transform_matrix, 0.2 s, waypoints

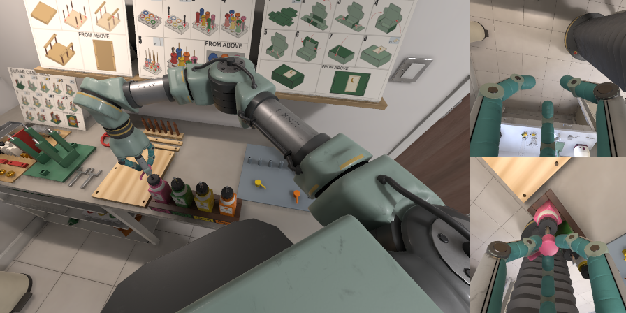R 513 83 246, 0 0 -100, -27 -96 0, 21, tips 0 -17 146, 17 10 146, -16 10 146. L 269 425 584, 0 0 -100, 5 -100 0, 40, tips 0 28 146, 24 -14 146, -24 -14 146. Head -25 50. Camera 95 -30 692, 58 -28 -77, -43 -90 0
right matrix: 0.962 -0.274 0.002 0.513 -0.274 -0.962 0.004 0.083 0.001 -0.004 -1.000 0.246; gripper: 0.021; thumb: 0.000 -0.017 0.146; index: 0.017 0.010 0.146; middle: -0.016 0.010 0.146
left matrix: 0.999 0.048 -0.002 0.269 0.048 -0.999 0.003 0.425 -0.001 -0.003 -1.000 0.584; gripper: 0.040; thumb: 0.000 0.028 0.146; index: 0.024 -0.014 0.146; middle: -0.024 -0.014 0.146
head: -0.443 0.873

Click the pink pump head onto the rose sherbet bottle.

right matrix: 0.962 -0.274 -0.003 0.513 -0.274 -0.962 -0.005 0.084 -0.001 0.006 -1.000 0.244; gripper: 0.006; thumb: 0.000 -0.006 0.141; index: 0.002 0.000 0.138; middle: -0.002 0.003 0.139
